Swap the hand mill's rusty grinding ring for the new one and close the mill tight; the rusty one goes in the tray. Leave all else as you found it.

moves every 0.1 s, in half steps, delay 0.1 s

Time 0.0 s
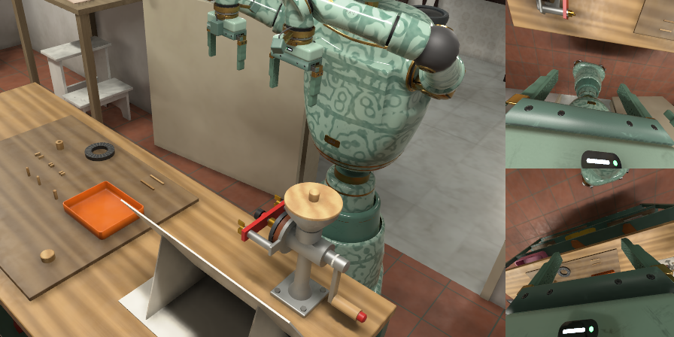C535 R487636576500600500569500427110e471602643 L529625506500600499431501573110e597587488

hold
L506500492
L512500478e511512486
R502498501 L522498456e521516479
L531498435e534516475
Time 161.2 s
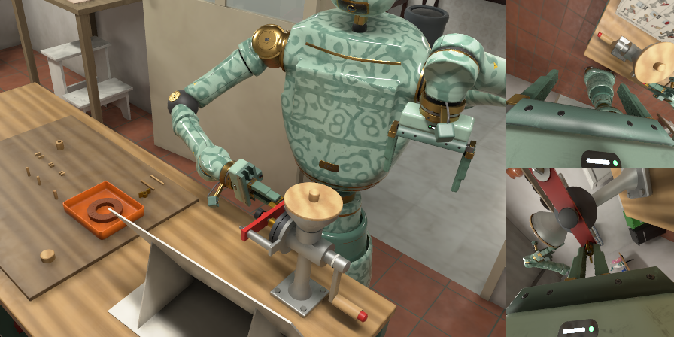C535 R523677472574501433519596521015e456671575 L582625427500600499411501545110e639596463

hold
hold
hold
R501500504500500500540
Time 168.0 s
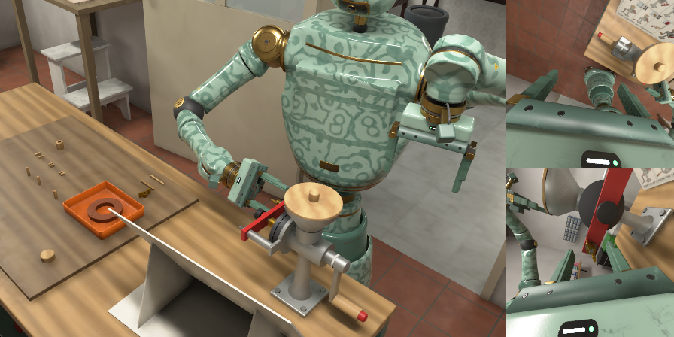C535 R525677471575500434465585461058e460677576 L582625427500600500411500545110e639596463

hold
hold
hold
hold
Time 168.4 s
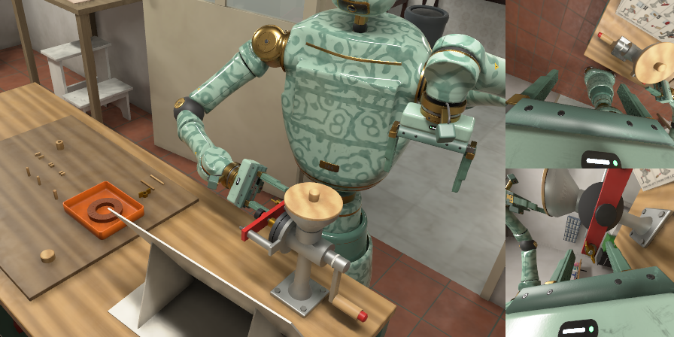C535 R524677471575500434465585461058e460677575 L582625427500600499411500545110e639596463

hold
R498500501
hold
hold
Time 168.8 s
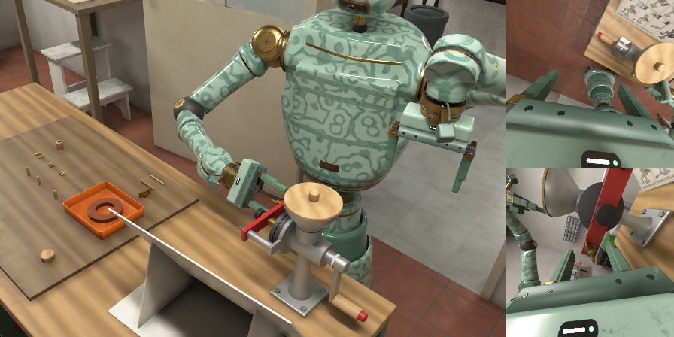C535 R524677471575501434465585461058e460677576 L582625427500600500411500545110e639596463

R501498502
hold
hold
hold
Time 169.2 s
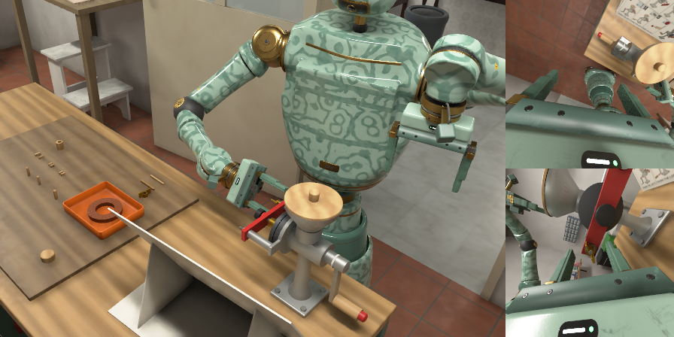C535 R524677471575501434465585461058e460677576 L582625427500600500411500545110e639596463

hold
hold
hold
hold
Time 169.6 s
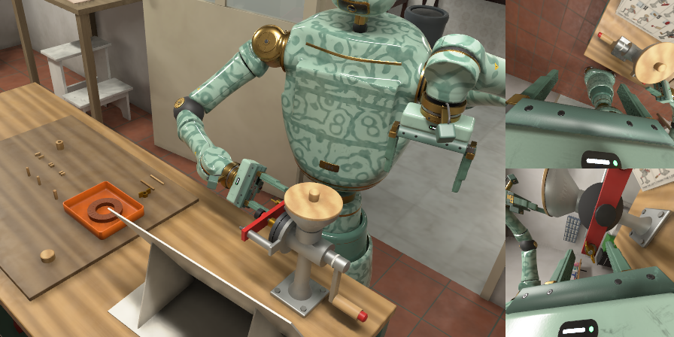C535 R524677471575501434465585461058e460677576 L582625427500600500411500545110e639596463

hold
hold
hold
hold
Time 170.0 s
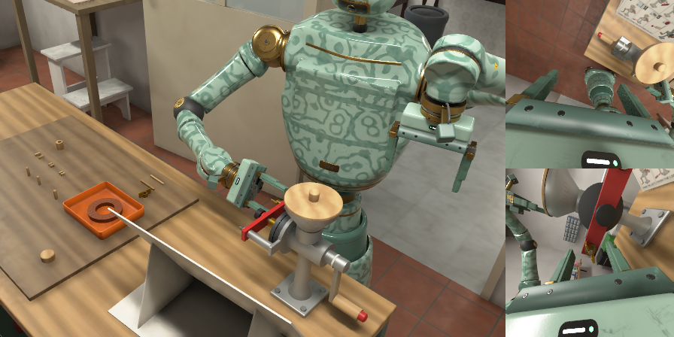C535 R524677471575501434465585461058e460677576 L582625427500600500411500545110e639596463

hold
hold
hold
hold
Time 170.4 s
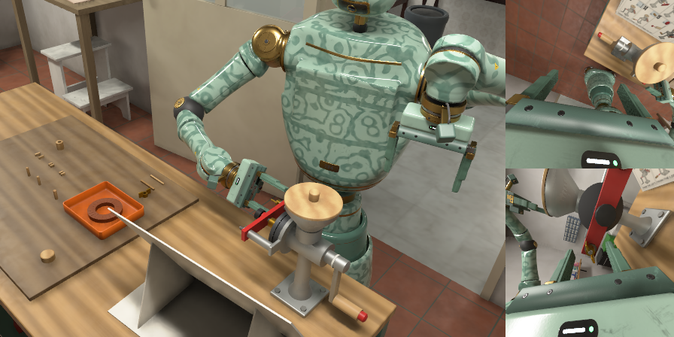C535 R524677471575501434465585461058e460677576 L582625427500600500411500545110e639596463

hold
hold
hold
hold
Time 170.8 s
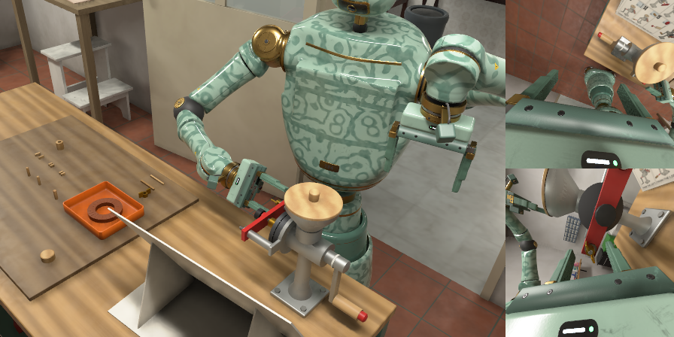C535 R524677471575501434465585461058e460677576 L582625427500600500411500545110e639596463

hold
hold
hold
hold
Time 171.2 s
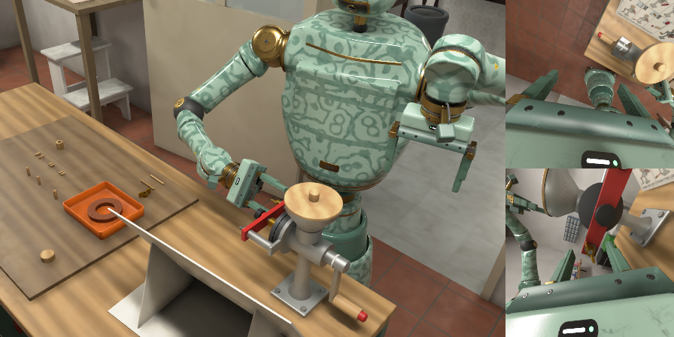C535 R524677471575501434465585461058e460677576 L582625427500600500411500545110e639596463

R500500500500500500460
R500500500500500500460
R501498502500500500460
R501498502500500500481
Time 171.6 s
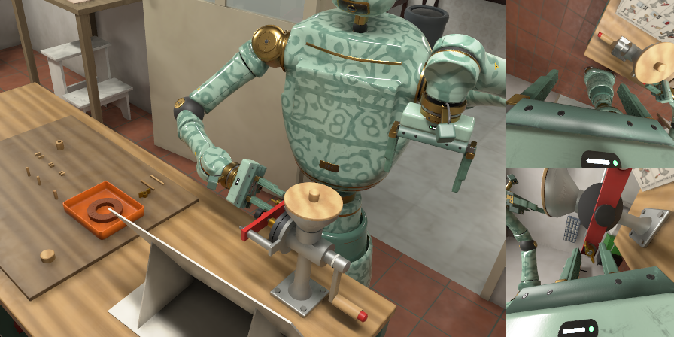C535 R524677471575501434465585461019e460677576 L582625427500600500411500545110e639596463

hold
hold
R502498501507500494500
R502498501531500472500
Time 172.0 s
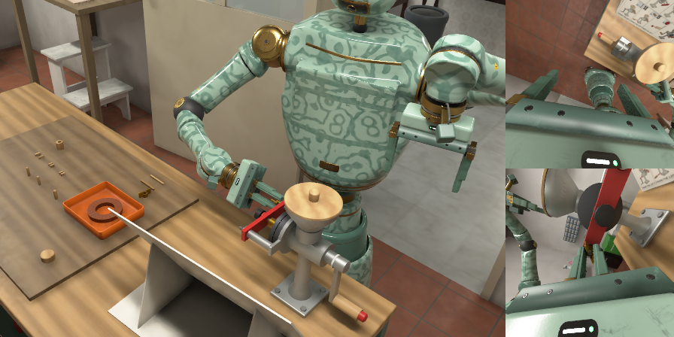C535 R524677471575501433465585461015e460677576 L582625427500600500411500545110e639596463

R502498501558500448500
R502498501567500439500
R502498501569500438500
R501498502569500438500
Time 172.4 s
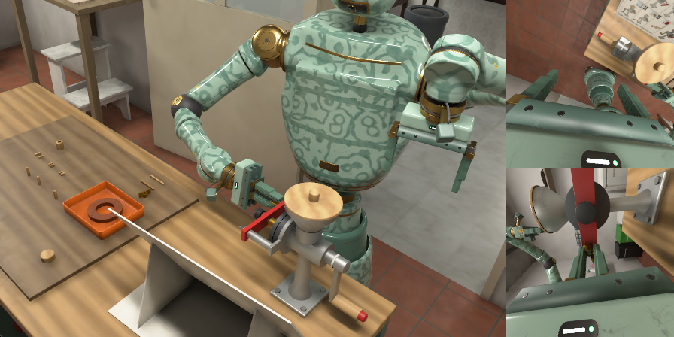C535 R524677471574500433496600496014e458674575 L582625427500600499411500545110e639596463

R501498502566500441500
R501498502553498453500
R501498502539498468500
R501500502520500482500
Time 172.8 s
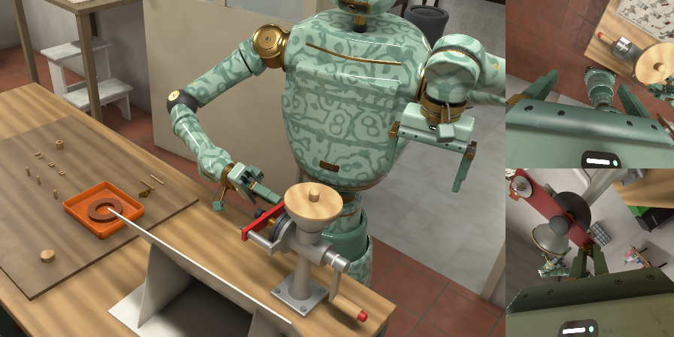C535 R524677471574500433537583541014e455670573 L582625427500600500411500545110e639596463

R501498502507500494500
hold
hold
hold
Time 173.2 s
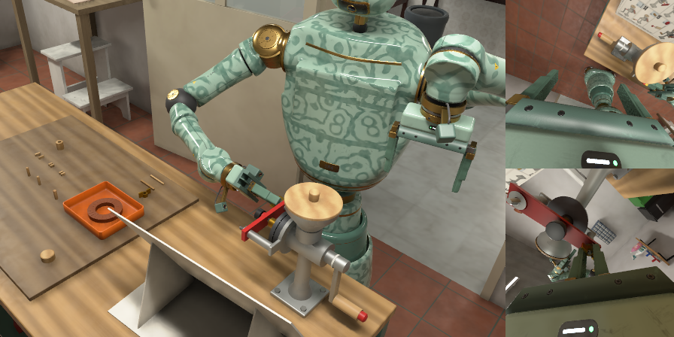C535 R524677471575500433542577548014e455669573 L582625427500600500411500545110e639596463

hold
R501498502501500498528
hold
R501500502502500499500
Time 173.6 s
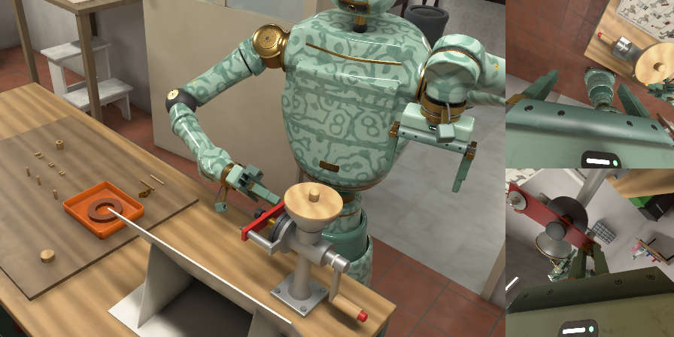C535 R524677471574500433542577548015e455669573 L582625427500600500411500545110e639596463

hold
R493500506
R478500519
R460504533502498508500
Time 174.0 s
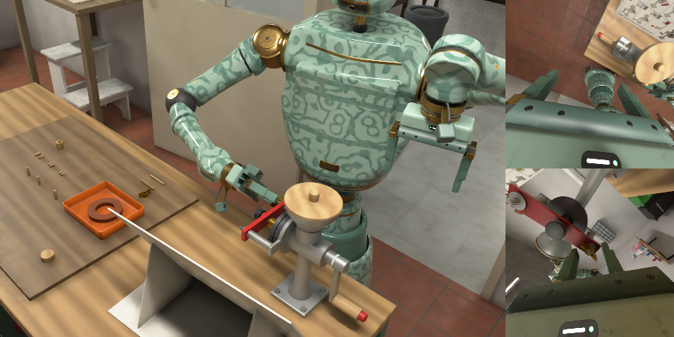C535 R524677471575500433543576548042e455669574 L582625427500600500411500545110e639596463

R443512542508492519500
R435518542510488526500
R434522538513488531500
R435522536514488533500
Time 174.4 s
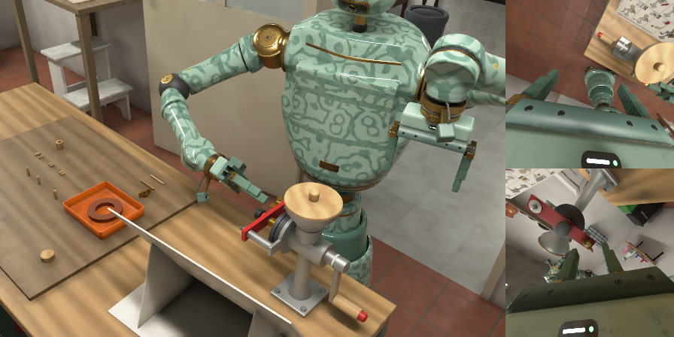C535 R512679480577513437531578554042e448659581 L582625427500600500411500545110e639596463

R437522535514488533500
R435524536514486533500
R433522536512486534500
R433522536512488534500e491456511
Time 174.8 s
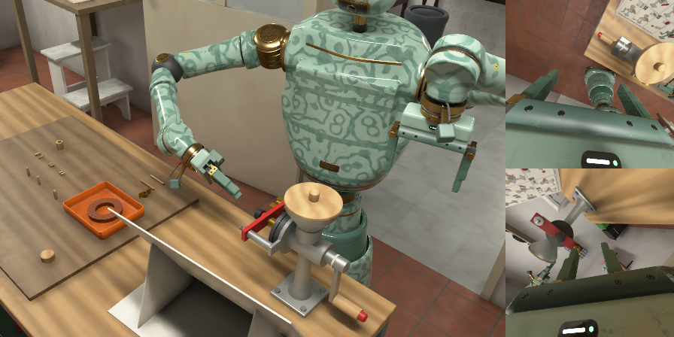C535 R498685488576538447506577564042e444646585 L582625427500600500411500545110e639596463

R435522536514488533500
R433520536514486533500
R432522537515486535500
R431520535515488535500
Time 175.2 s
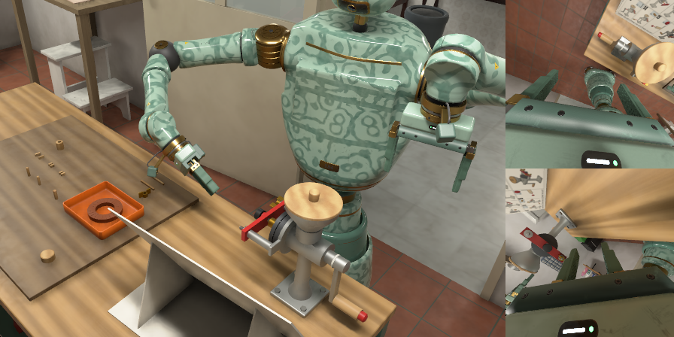C535 R483689496568561459481569570042e442638588 L582625427500600499411500545110e639596463

R433520534512488534500
R432520537512486534500
R432520537514486533500
R432520537514488533500
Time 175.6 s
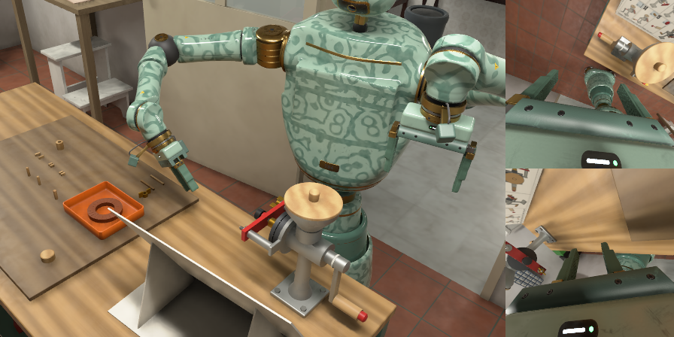C535 R468694504553580471459554574042e442634590 L582625427500600500411500545110e639596463

R429518535514488533500
R429518535515486535500
R429516535515486535500
R431516535512488534500
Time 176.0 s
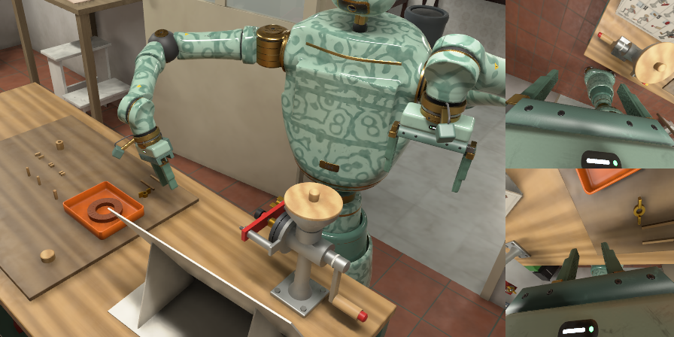C535 R452698512533593485441533574042e442632590 L582625427500600499411500545110e639596463

R431518535512486534500
R441520528513488531500
R461526518512490528500
R481524508509492522500
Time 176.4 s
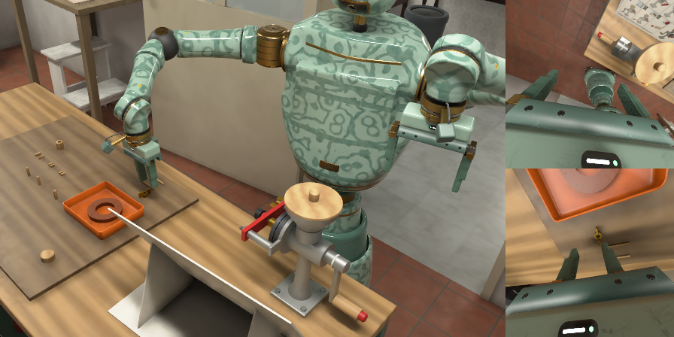C535 R438702519512599495430512570042e442630591 L582625427500600499411500545110e639596463

hold
R501502502501498504500
hold
hold
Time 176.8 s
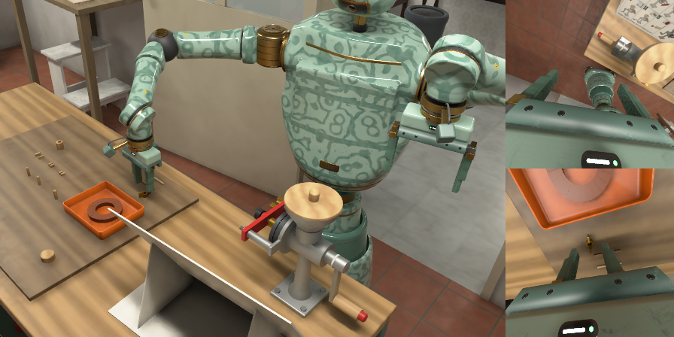C535 R435706520500600500426500567042e442631589 L582625427500600500411500545110e639596463

hold
hold
hold
hold
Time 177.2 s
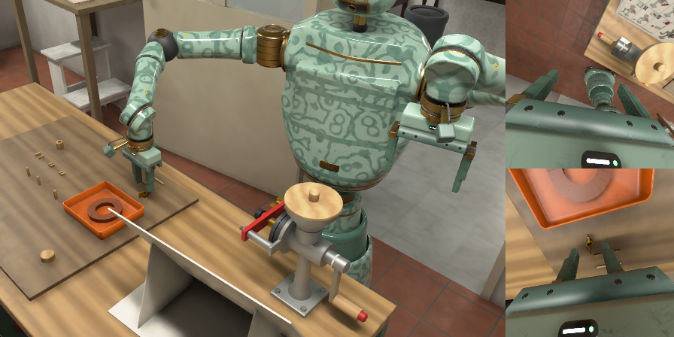C535 R435706521500600501426499567042e442631589 L582625427500600500411500545110e639596463

hold
R500508500500508500494
R500518500500516500500
R500526500500512500500
